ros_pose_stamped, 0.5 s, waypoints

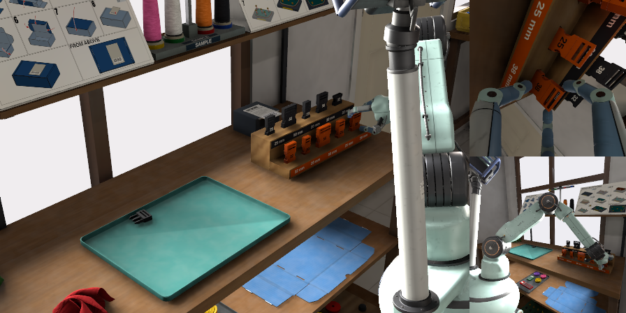R 448 -477 80, 85 -5 -52, 52 -3 85, 58, tips 0 -37 146, 32 18 147, -32 18 147. Base. Camera -492 1137 879, 61 -65 -46, -73 -68 -1
pose: {position: {x: 0.4481, y: -0.4768, z: 0.0801}, orientation: {x: 0.636, y: 0.598, z: 0.334, w: 0.355}}
gripper: {position: 0.0580}
thumb: {thumb_x: 0.0000, thumb_y: -0.0372, thumb_z: 0.1464}
index: {index_x: 0.0320, index_y: 0.0182, index_z: 0.1466}
middle: {middle_x: -0.0322, middle_y: 0.0183, middle_z: 0.1467}
base: {forward: 0.0000, left: 0.0000, turn_left: 0.000}

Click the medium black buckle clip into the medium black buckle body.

pose: {position: {x: 0.4480, y: -0.4758, z: 0.0909}, orientation: {x: 0.635, y: 0.599, z: 0.333, w: 0.356}}
gripper: {position: 0.0613}
thumb: {thumb_x: 0.0000, thumb_y: -0.0381, thumb_z: 0.1465}
index: {index_x: 0.0338, index_y: 0.0199, index_z: 0.1468}
middle: {middle_x: -0.0338, middle_y: 0.0199, middle_z: 0.1471}
base: {forward: -0.0001, left: 0.0002, turn_left: 0.000}
